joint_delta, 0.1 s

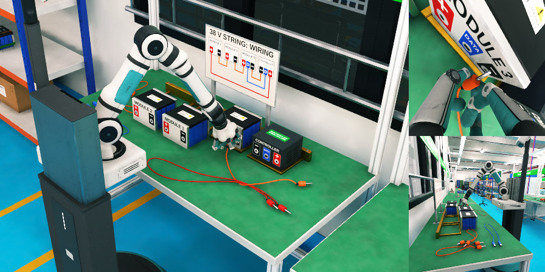R joints 22 27 123 80 11 -7, 590 -163 52, 51 0 -86, -3 -100 -2, 10, tips 0 -24 151, -20 7 93, 6 4 139, -6 5 140, -26 -8 108. Torso joints 632. Base. Camera -927 -1485 1394, 60 59 -54, 70 -71 1

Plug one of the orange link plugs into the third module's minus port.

R505477517448506537490t500510496i500500500m496496496r506494495l499500500 B500500500
